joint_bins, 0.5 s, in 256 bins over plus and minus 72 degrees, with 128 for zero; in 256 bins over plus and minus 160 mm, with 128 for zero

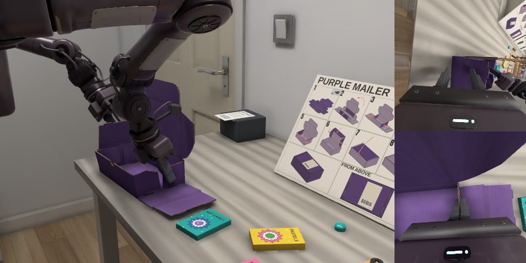R joints 94 25 -122 112 -60 -32 -1, 457 -96 874, 41 -4 -91, -9 -100 1, 2. L joints 74 66 -95 108 -38 8 -50, 487 147 928, 22 -61 -76, -8 -79 61, 45. Torso joints 772. Base. Camera -92 -834 1269, 63 72 -30, 75 -66 -2

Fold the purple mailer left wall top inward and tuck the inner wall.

128 130 127 129 131 126 126 0 121 122 125 143 142 85 129 105 128 128 128 128
